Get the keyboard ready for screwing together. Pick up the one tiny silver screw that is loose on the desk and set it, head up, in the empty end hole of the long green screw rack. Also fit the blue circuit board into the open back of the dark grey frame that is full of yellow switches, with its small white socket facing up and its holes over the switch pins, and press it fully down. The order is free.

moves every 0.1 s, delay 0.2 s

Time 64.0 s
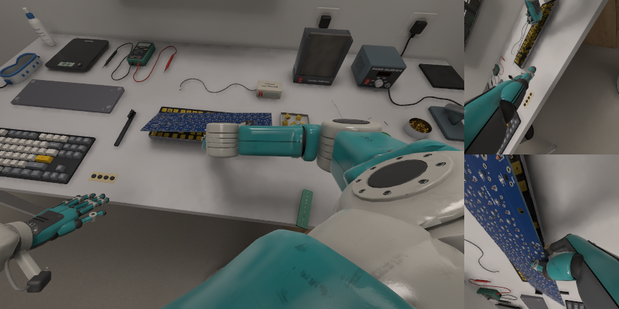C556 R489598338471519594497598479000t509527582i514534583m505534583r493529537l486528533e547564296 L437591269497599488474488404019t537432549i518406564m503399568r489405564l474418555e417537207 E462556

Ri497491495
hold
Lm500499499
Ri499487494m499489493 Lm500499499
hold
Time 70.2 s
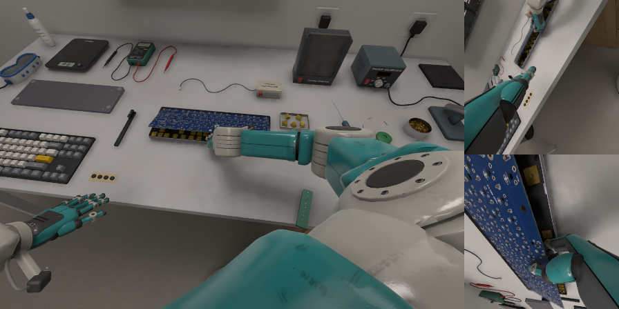C556 R490608344470515594490598481009t510520582i518541583m504537582r493528538l486528534e545566295 L437591269497599488474488404019t537432549i518406564m503399568r489405564l474418555e417537208 E462556

R500498498498500500500m499511501r500499503 Lm500499499
R500494498494500501500m499511501 Lm500499499
R500493496490500502500m499511502
R500495495488500502500r500500501l500500501 Lm500499498
R500498495486500502500
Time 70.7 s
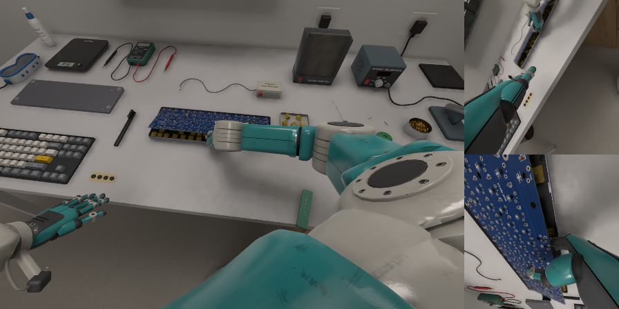C556 R490607344470521593490596475018t510517582i516545583m504545582r493526543l486526538e545565296 L437591269497599488474488404019t537432549i518406564m503399568r489405564l474418555e417537207 E462556

R500501496484500502500i500498500m500499501
R500503496483500502500m501493500 Lm500499499
R500503495485500502500m501493500l501500500 Lm500499499
R499502493489500501500i499498499m501495499
R500502491493500500500 Lm500499498
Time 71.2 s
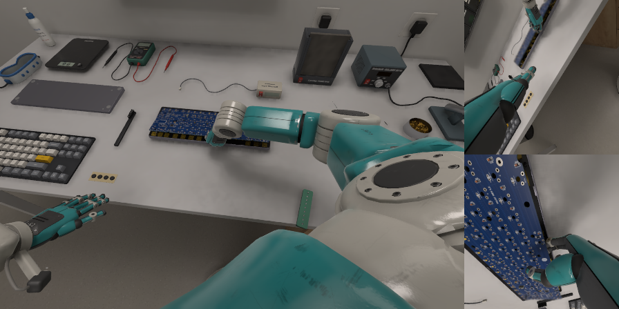C556 R490608342469544584487586450019t510517582i516545583m504548583r493526543l485526539e546561299 L437591269497599488474488404019t537432549i518406564m503399568r489405564l474418555e417537207 E462556

R500501490m500497499
R499501489
R499500488i500501501 Lm500499499
R499499486
R499496484501500500500
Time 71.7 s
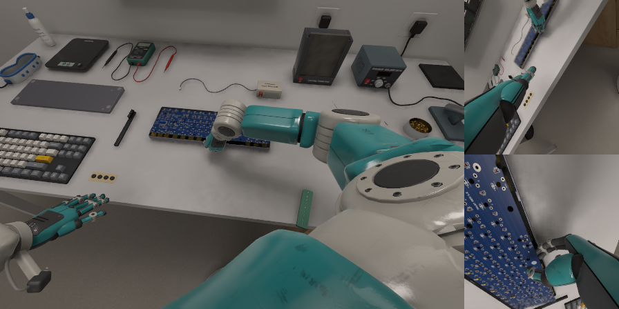C556 R489609338469551580486581443017t510517582i515544582m504544582r493526544l486526539e546561299 L437591269497599488474488404019t537432549i518406564m503400569r489405564l474418555e417537207 E462556

R499491484503500500500m500501501 Lm500499498
R499486485505500500500
R499481486508500500500
R499483489507500499500 Lm500499499
R500491494 Lm500499499
